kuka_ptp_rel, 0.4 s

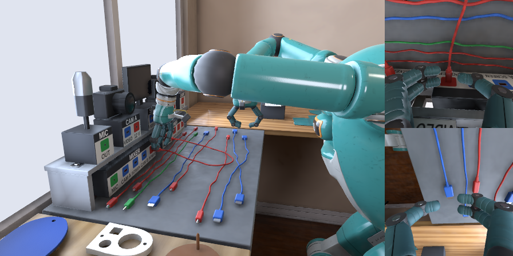R joints 131 81 -98 132 98 -85 75, 397 -239 52, -1 -19 -98, 100 0 -1, 29, tips 0 -24 130, 12 22 130, -12 22 131. L joints 122 40 -86 71 92 -77 -32, 641 41 44, 19 -3 -98, 1 100 -2, 28, tips 0 23 129, 12 -22 130, -12 -22 131. Torso joints 358. Base. Camera 308 833 346, 26 -93 -27, -96 -27 -1

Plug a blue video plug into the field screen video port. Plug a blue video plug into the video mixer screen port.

R: GRIP(28.5)
L: PTP_REL {A1 3.80, A2 7.17, A3 0.00, A4 15.84, A5 1.29, A6 -2.36, A7 12.44}
L: GRIP(28.3)
